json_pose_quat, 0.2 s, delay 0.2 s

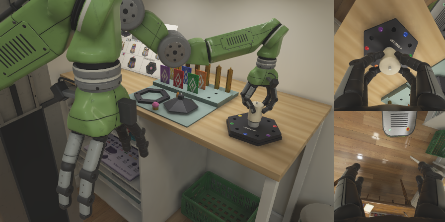R 363 -140 225, 0 0 -100, 0 100 0, 126, tips 18 -74 147, 18 74 147, -18 74 147, -18 -74 147. L 502 483 95, -1 0 -100, -87 -50 1, 20, tips 20 18 144, 18 -18 145, -18 -20 145, -18 21 145. Base. Camera 586 -384 501, -40 79 -46, 89 45 1
{"right": {"position": [0.363, -0.140, 0.225], "rotation": [0.001, 0.000, -1.000, 0.001], "gripper": 0.126, "thumb": [0.018, -0.074, 0.147], "index": [0.018, 0.074, 0.147], "middle": [-0.018, 0.074, 0.147], "ring": [-0.018, -0.074, 0.147]}, "left": {"position": [0.502, 0.483, 0.095], "rotation": [0.005, 0.866, -0.500, -0.004], "gripper": 0.020, "thumb": [0.020, 0.018, 0.144], "index": [0.018, -0.018, 0.145], "middle": [-0.018, -0.020, 0.145], "ring": [-0.018, 0.021, 0.145]}, "base": [0.000, 0.000, 0.000]}

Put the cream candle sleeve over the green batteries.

{"right": {"position": [0.362, -0.140, 0.225], "rotation": [0.000, 0.000, -1.000, 0.000]}, "left": {"position": [0.502, 0.482, 0.077], "rotation": [0.003, 0.866, -0.500, -0.003], "gripper": 0.005, "thumb": [0.017, -0.010, 0.130], "index": [0.022, 0.024, 0.119], "middle": [-0.014, 0.024, 0.117], "ring": [-0.014, -0.025, 0.115]}}
